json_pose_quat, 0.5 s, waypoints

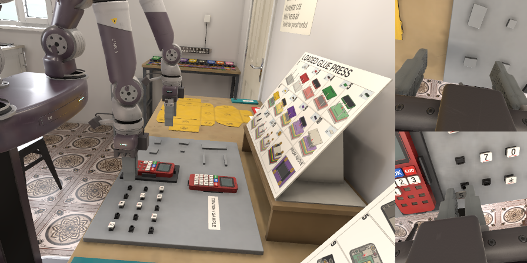R 338 -94 895, 0 0 -100, 0 -100 0, 15. L 403 217 943, 1 0 -100, 0 -100 0, 94. Base. Camera 502 -679 1274, 0 92 -39, 100 3 7
{"right": {"position": [0.338, -0.094, 0.895], "rotation": [0.001, 1.000, -0.001, 0.001], "gripper": 0.015}, "left": {"position": [0.403, 0.217, 0.943], "rotation": [0.001, 1.000, -0.001, 0.005], "gripper": 0.094}, "base": [0.000, 0.000, 0.000]}

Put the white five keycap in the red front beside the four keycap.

{"right": {"position": [0.356, -0.020, 0.901], "rotation": [0.000, 1.000, -0.002, 0.000], "gripper": 0.013}, "left": {"position": [0.403, 0.218, 0.943], "rotation": [0.003, 1.000, -0.006, 0.002]}}
